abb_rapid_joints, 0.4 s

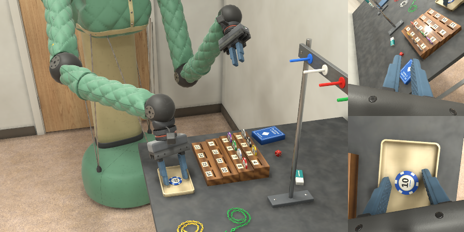R joints 59 11 -46 51 -145 72 21, 1096 -128 19, 39 3 -92, 8 -100 0, 51. L joints 24 1 4 117 20 -82 -66, 848 216 238, 82 -29 -49, -57 -48 -67, 17. Torso joints 696. Camera 2045 -497 774, -82 32 -47, 38 92 -4
T_ROB_R: MoveAbsJ [58.5,11.3,-45.6,50.8,-145.2,72.5,21.0], vmax, fine, tool0;
T_ROB_R: g_MoveTo 51.0;
T_ROB_L: MoveAbsJ [23.5,0.6,3.5,117.1,19.7,-81.8,-65.6], vmax, fine, tool0;
T_ROB_L: g_MoveTo 17.0;
Set_torso [695.6];

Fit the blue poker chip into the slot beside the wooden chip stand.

T_ROB_R: MoveAbsJ [58.6,11.2,-45.6,50.5,-145.2,72.5,20.9], vmax, fine, tool0;
T_ROB_R: g_MoveTo 0.2;
